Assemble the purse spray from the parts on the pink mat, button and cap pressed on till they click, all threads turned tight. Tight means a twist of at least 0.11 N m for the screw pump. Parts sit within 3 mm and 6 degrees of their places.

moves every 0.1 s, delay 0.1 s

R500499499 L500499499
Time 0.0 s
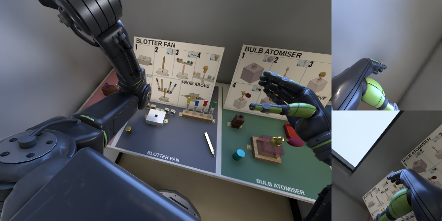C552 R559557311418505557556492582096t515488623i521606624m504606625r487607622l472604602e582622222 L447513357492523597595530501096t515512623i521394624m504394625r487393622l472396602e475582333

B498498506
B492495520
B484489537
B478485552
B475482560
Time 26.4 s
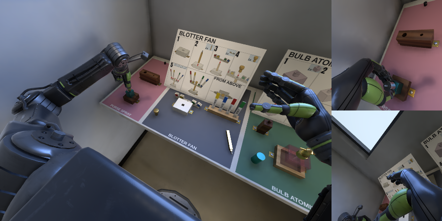C552 R559557311418505557556492582096t515488623i521606624m504606625r487607622l472604602e582622222 L454615381505599485530484406017t516471624i524440626m507438625r490460559l479460553e404580315

L502502498498555499500
L501502497499555499500t500484495r499499499l500499499
L501501497499553499500
L501502497499552499500
L500502497498553499500r500499499l500499499
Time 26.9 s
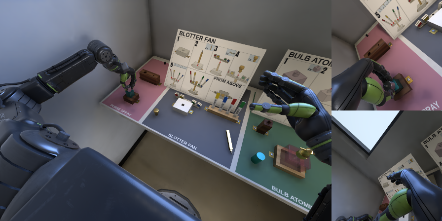C552 R559557311418505557556492582096t515488623i521606624m504606625r487607622l472604602e582622222 L455615381490599488438485423017t516471624i523440625m507438625r490459557l478459552e396572311

L500501497498554500500
L500501498499554500500
L500501498499554500500
L499500498499555500500
L499500498499555500500
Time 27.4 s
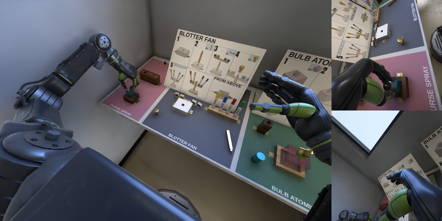C552 R559557311418505557556492582096t515488623i521606624m504606625r487607622l472604602e582622222 L455615381485599502402485509017t516471624i523440625m507438625r490458556l478458551e406577319

L499500498499554501500e529492525
L499500498498554501500e523480523
L498499499498554501500e519473520
L498499499499554500500e516473517
L498499499499546500500t499485495i499508498r500499499e512479511
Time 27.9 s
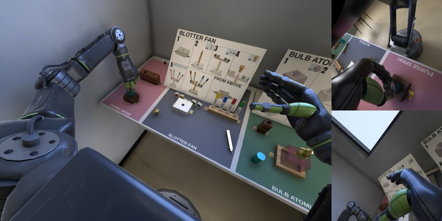C552 R559557311418505557556492582096t515488623i521606624m504606625r487607622l472604602e582622222 L454615380493599514454485588017t516470624i523439625m507438625r490458556l478458551e419570330

L498499499499534500500t499487496i499507498m499507498e509483509
L499499499500519501500t500495499i500503499m500503499r500499500
L500499499500507501500t501501500i500499500m500499500r500501501
Lt501503500i500497500m501497500
Lt500504500i499495500m500495500
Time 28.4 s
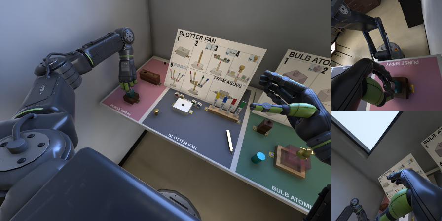C552 R559557311418505557556492582096t515488623i521606624m504606625r487607622l472604602e582622222 L454615380500599515495485599020t516472624i524438625m506437625r490458556l478458551e422563334

Lt500508500i500490500m500491500r500501502l500501503
Lt499505500i500492500r500501506
Lm500497500l501502506
hold
Lr500500502l500500503
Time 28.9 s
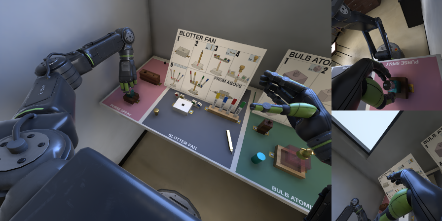C552 R559557311418505557556492582096t515488623i521606624m504606625r487607622l472604602e582622222 L454616380499599515495485599035t515478624i524428625m507428625r490459562l478460556e422563333

L500498499r500500502l500500502
Lr500500502
Lr500500502
Lr500500502l501500501
L501499498501492500500e497495500
L501499498501480500500l500500501
L501498499501466500500
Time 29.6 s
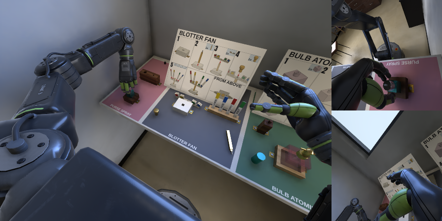C552 R559557311418505557556492582096t515488623i521606624m504606625r487607622l472604602e582622222 L454616380498599515491485598035t515479624i524428625m507428625r490459566l479461559e422562333

L501499499501456500500
L501499499501450500500e476499486
L502500498501449500500
L502499498501448500500
L502499499501448500500
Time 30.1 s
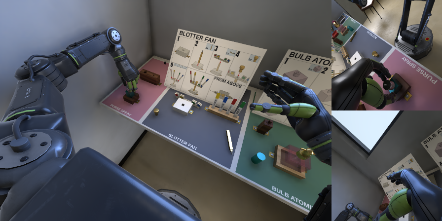C552 R559557311418505557556492582096t515488623i521606624m504606625r487607622l472604602e582622222 L454615380488599510423484562035t515479624i524428625m507428625r490459566l478461560e412562328

L501499499502448500500
L501499499502448500500
L501498500502448500500
L501499500501450500500
L500499500501451500500
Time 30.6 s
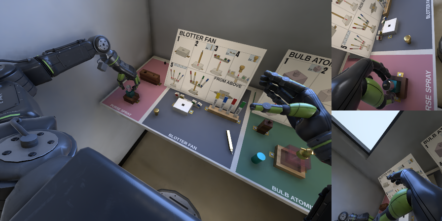C552 R559557311418505557556492582096t515488623i521606624m504606625r487607622l472604602e582622222 L454615380485599495405484472035t515479624i524428625m507429625r490459566l478461560e398558317

L500498500501453500500
L500498500502454500500
L499498499502453501500
L499498499501451501500
L499497500501450500500
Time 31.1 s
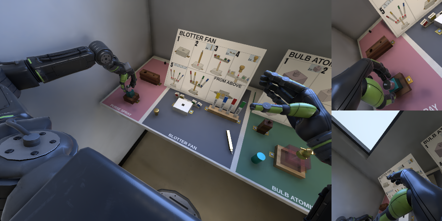C552 R559557311418505557556492582096t515488623i521606624m504606625r487607622l472604602e582622222 L454615380494599486460484410035t515479624i524428625m507429625r490459566l478461560e394555312

L499497500502448500500e513507514
L499497500502447501500
L500497500501451501500
L500498499500461501500e518506517
L500498498500472500500t500495500i500505500m500505500
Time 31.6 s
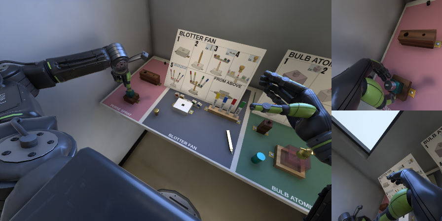C552 R559557311418505557556492582096t515488623i521606624m504606625r487607622l472604602e582622222 L454615381508599487548484414035t515479624i524428625m507429625r490459566l478461560e401560319

L500498498500486500500
L500499498500496501500i500505500m500505500
Lt500496500i500505500m500505500
Lt500496500i500505500m500505500
Lt500496500i500505500m500505500
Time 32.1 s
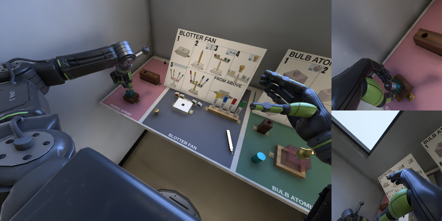C552 R559556311418505557556492582096t515488623i521606624m504606625r487607622l472604602e582621222 L454614381511599489569485429024t515473624i524435625m507435625r490459566l478461560e404560322

Lt500501500i500503500m500505500
Lt500497499i500501499m500501499
Lt500490497i499503498m500503498r500500498l501500498
Lt501485497i499505499m499504498r500500497
L500498499500503500500t501488497i499505499l501500497
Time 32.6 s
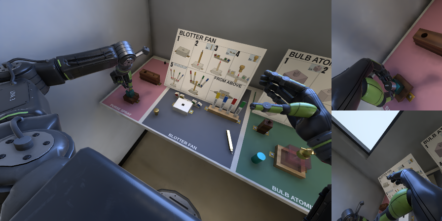C552 R559556311418505557556492582096t515488623i521606624m504606625r487607622l472604602e582621222 L454615381511599489568485429019t515472624i524438625m507438625r490459566l479461559e404560322

L501498499500513499500t501490498r500500497
L501499499499525499500i499506498m500505498r500500497l500500497
L501500498499539500500r500500497
L502500498499549500500r500500497l500500498
L502500498499554499500t500488496i499506498r500500497l500499498
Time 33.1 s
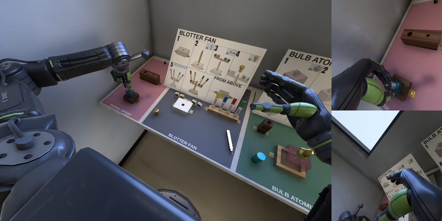C552 R559556311418505557556492582096t515488623i521606624m504606625r487607622l472604602e582621222 L454615381506599485540484410018t516471624i524438625m506439625r490460561l479461555e400558318

L502501497498553499500t500486496i499507498m500506498l500499498
L502501497499551499500t500485496r500499498l500499498
L502501497499548499500i499508498m500507497l500499498
L501501496498547499500
L501501496498548499500r499499499l500499499
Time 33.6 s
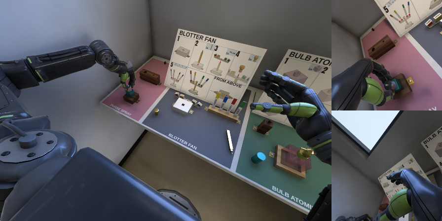C552 R559556311418505557556492582096t515488623i521606624m504606625r487607622l472604602e583621222 L455614381492599487450485415017t515470624i524438625m506438625r490459557l478459552e394555312

L501501496498549499500
L501501495498550500500e514507515
L500500496498552500500r500499499e519507519
L499500496498553500500
L499500496498555500500
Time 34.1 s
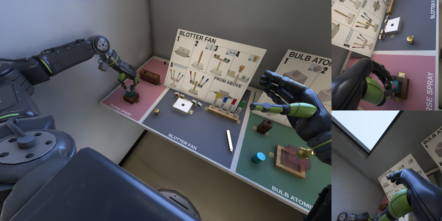C552 R559557311418505557556492582096t515488623i521606624m504606625r487607622l472604602e582622222 L455615381485599498402485486017t515470624i524438625m506438625r490458556l478458551e399558318

L499499496498554500500
L498499497498553500500
L498499498499554501500
L498498498499554501500e529499518
L498498499499553500500
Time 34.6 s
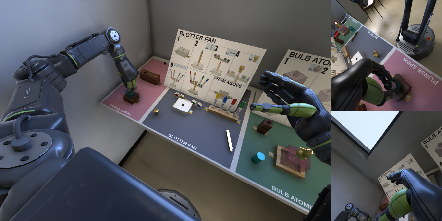C552 R559557311418505557556493582096t515488623i521606624m504606625r487607622l472604602e582622222 L454615380491599512436485575017t515470624i524438625m506438625r490457556l478458551e414562329

L498498500499547500500
L499498499499537501500
L499498499500524501500t501493498i499504499m500504499e507494505
L500498499500511500500t501500500i500500501m500501500
Lt500502500i500498500m500498500
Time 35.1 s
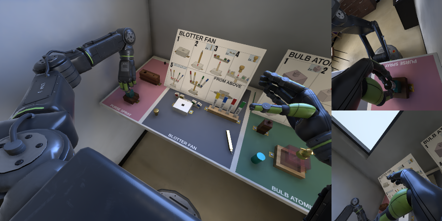C552 R559557311418505557556493582096t515488623i521606624m504606625r487607622l472604602e582622222 L454615380501599515505485599017t515470624i524438626m506438625r490457556l478458551e422561334

L500499499t500504500i500496500m500496500
Lt500508500i500491499m500491500r500501502l500501501
Lt500506500m500491500r500503503l501503503
Li499496500m500495500r500502506l500501504
Lr500501504l500501503
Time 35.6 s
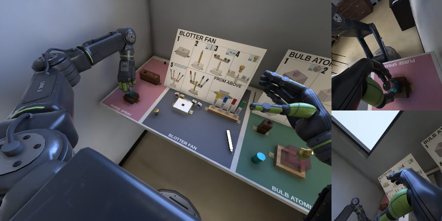C552 R559557311418505557556492582096t515488623i521606624m504606625r487607622l472604602e582622222 L454615380502599515507485599033t515478624i524429625m506429625r490459558l478460552e422560334

Lr500500503l500499504
Lr500500502l501501504
Lr500500502l501501504
Lr500500502
Lr500500502
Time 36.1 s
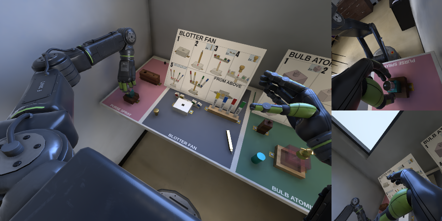C552 R559557311418505557556492582096t515488623i521606624m504606625r487607622l472604602e582622222 L454615380502599515507485599036t514479624i523428626m506428625r490460564l479461559e422560334

L501498499500494500500r500500502
L501498499501483501500
L501499498501469501500
L501499498501455500500
L502499498501447500500
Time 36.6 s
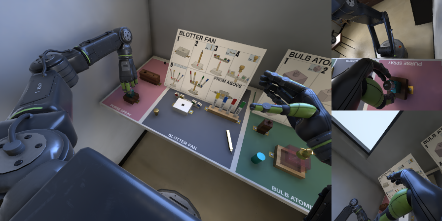C552 R559557311418505557556493582096t515488623i521606624m504606625r487607622l472604602e582622222 L454615380496599515474484595036t514479624i523428626m506428625r490460566l479461560e421561333

L502499499501444500500
L502499499502445500500e470494482
L502499499502444500500
L501499499501444500500
L501499499501445500500
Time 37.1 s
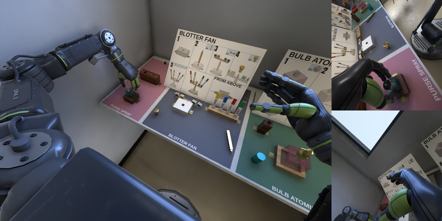C552 R559557311418505557556492582096t515488623i521606624m504606625r487607622l472604602e582622222 L454615380484599504405484527036t515479624i523428626m506428625r490460566l479461560e407560324

L501499500502446500500
L501499500502448500500
L500499500502450500500
L500498500502452500500
L500498499501453500500
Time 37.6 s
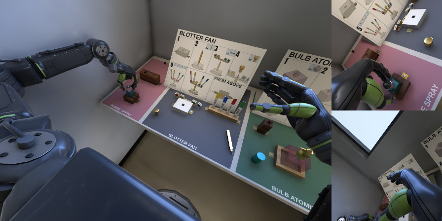C552 R559557311418505557556492582096t515488623i521606624m504606625r487607622l472604602e582622222 L454615381488599490424484437036t515479624i523428626m506428625r490460566l479461560e395555314

L500498499501453500500
L499498500501452501500
L499497500502451501500
L500497500502447501500e512505514
L500497500501450500500
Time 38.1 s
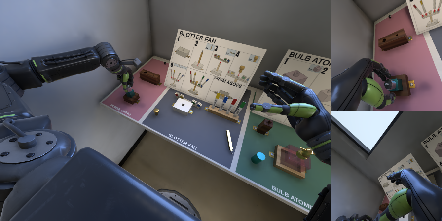C552 R559557311418505557556492582096t515488623i521606624m504606625r487607622l472604602e582622222 L454615380500599484500484401036t515479624i523428626m506428625r490460566l479461560e395555314

L500497500501460500500
L500498499501474501500t500495500i500506500m500505500
L500499498500487501500
Lt500495500i500506500m500505500
Lt500496500i500506500m500505500
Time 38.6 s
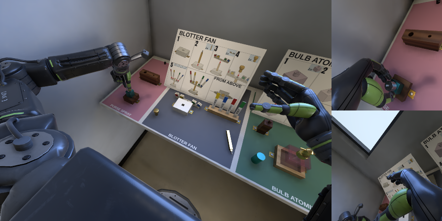C552 R559557311418505557556492582096t515488623i521606624m504606625r487607622l472604602e582622222 L454615381508599487550484415026t515474624i523434626m506432625r490460566l479461560e401558319

Lt500496500i500506500m500505500
Lt500498500i500507500m500505500
Lt500501500i500501499m500505500
Lm500505500
Lm500505500
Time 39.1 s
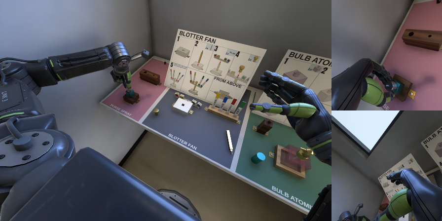C552 R559557311418505557556492582096t515488623i521606624m504606625r487607622l472604602e582622222 L454615381508599486549484415020t515474625i524438626m506439626r490460566l479461560e401558320

Lt501492499i499506499m500501499
Lt501486497i499508499m500503498r500500498l500500498
Lt501487497r500500497l501500497
L501498499500505500500t501487497i499508498m500505498r500500497
L501499499500516500500r500500497l501499497
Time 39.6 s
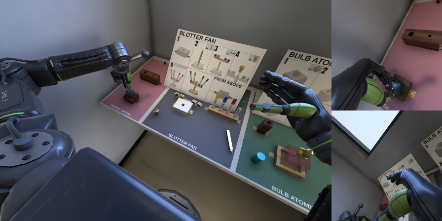C552 R559557311418505557556492582096t515488623i521606624m504606625r487607622l472604602e582622222 L454615381508599486549484414018t515472625i524439626m506440625r490460563l479461557e401558320

L501499499499529500500r500500497
L502500498499542499500i498508497r500500497l500500498
L502500497499549499500t501486496i498509497m500506497r500500497l500500498
L502501497499550499500t502484495i498510497l500500498
L502501497498549499500t502483495i498511496m500507497r500499498l500499498
